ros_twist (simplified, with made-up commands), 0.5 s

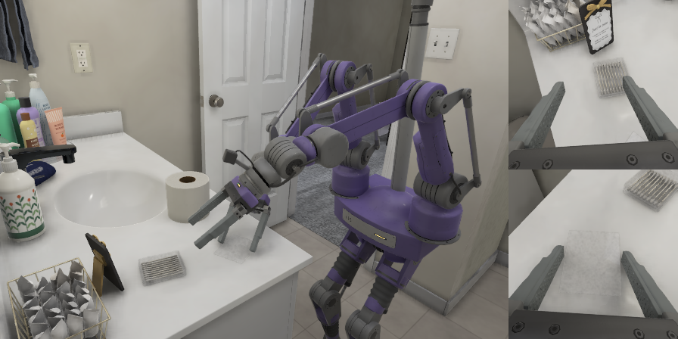R 598 24 17, 65 40 -64, 48 -87 -6, 80. L 726 69 120, 76 -22 -61, -28 -96 0, 80. Camera 978 622 509, -53 -75 -38, -82 57 3

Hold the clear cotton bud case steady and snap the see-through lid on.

right_twist: {linear: {x: -0.002, y: 0.003, z: -0.007}, angular: {x: -0.08, y: -0.04, z: 0.00}}
right_gripper: {position: 0.080}
left_twist: {linear: {x: 0.000, y: 0.000, z: 0.000}, angular: {x: 0.00, y: 0.00, z: 0.00}}
left_gripper: {position: 0.080}
